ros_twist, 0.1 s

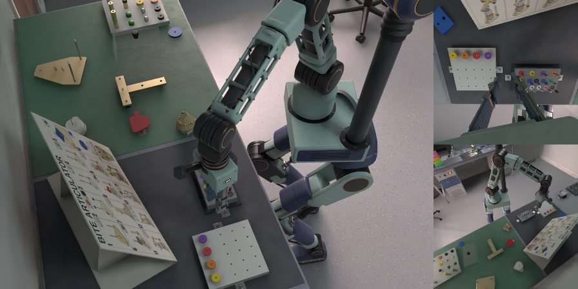R 332 382 102, 0 0 -100, 54 -84 0, 29. Base. Camera 325 976 1138, 0 -60 -80, -100 1 -1

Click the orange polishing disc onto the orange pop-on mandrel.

twist: {linear: {x: 0.016, y: 0.101, z: -0.007}, angular: {x: -0.01, y: 0.00, z: 0.68}}
gripper: {position: 0.029}
cmd_vel: {linear: {x: 0.000, y: 0.000}, angular: {z: 0.00}}
